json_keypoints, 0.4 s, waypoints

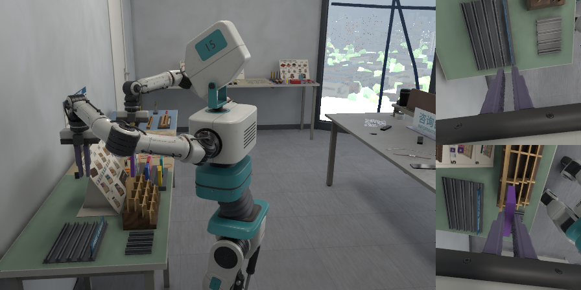R 415 99 328, -4 17 -99, -91 -42 -4, 15. L 451 371 322, 1 -1 -100, -91 -42 -1, 14. Base. Camera -471 1466 864, 33 -89 -31, -94 -34 0
{"right": {"points": [419.5, 79.4, 446.8, 430.9, 106.6, 329.1, 399.1, 91.8, 327.9]}, "left": {"points": [449.5, 371.3, 442.2, 435.2, 363.6, 322.1, 465.9, 377.7, 322.3]}, "base": [0.0, 0.0, 0.000]}

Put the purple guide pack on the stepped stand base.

{"right": {"points": [415.0, 94.4, 373.0, 420.0, 119.7, 255.3, 401.6, 111.1, 254.5]}, "left": {"points": [449.6, 371.0, 442.4, 435.3, 363.2, 322.3, 466.0, 377.3, 322.5]}}
